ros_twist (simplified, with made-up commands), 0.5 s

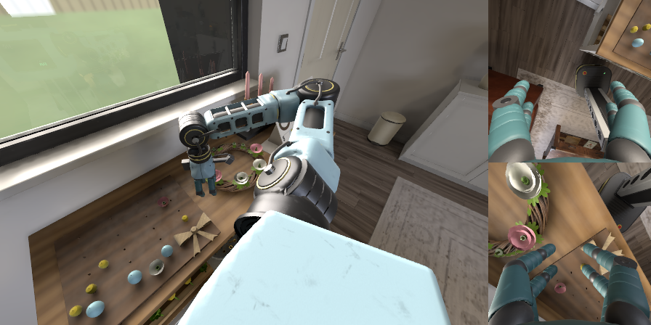R 322 -335 134, -1 -1 -100, -51 86 0, 39, tips 19 -28 131, 19 27 131, -19 27 131, -19 -27 131. L 345 306 283, 0 0 -100, 0 -100 0, 112, tips 19 66 131, 19 -66 131, -19 -66 131, -19 66 131. Base. Head -67 45. Camera 84 -75 581, 27 -65 -71, -92 -39 0

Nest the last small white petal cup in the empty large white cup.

right_twist: {linear: {x: 0.039, y: 0.197, z: -0.033}, angular: {x: 0.00, y: 0.00, z: 0.70}}
right_gripper: {position: 0.038}
right_thumb: {thumb_x: 0.000, thumb_y: 0.000, thumb_z: 0.000}
right_index: {index_x: 0.000, index_y: 0.000, index_z: 0.000}
right_middle: {middle_x: 0.000, middle_y: 0.000, middle_z: 0.000}
right_ring: {ring_x: 0.000, ring_y: 0.000, ring_z: 0.000}
left_twist: {linear: {x: 0.000, y: 0.000, z: 0.000}, angular: {x: 0.00, y: 0.00, z: 0.00}}
left_gripper: {position: 0.112}
left_thumb: {thumb_x: 0.000, thumb_y: 0.000, thumb_z: 0.000}
left_index: {index_x: 0.000, index_y: 0.000, index_z: 0.000}
left_middle: {middle_x: 0.000, middle_y: 0.000, middle_z: 0.000}
left_ring: {ring_x: 0.000, ring_y: 0.000, ring_z: 0.000}
cmd_vel: {linear: {x: 0.000, y: 0.000}, angular: {z: 0.000}}
head: {pan: 0.00, tilt: 0.00}
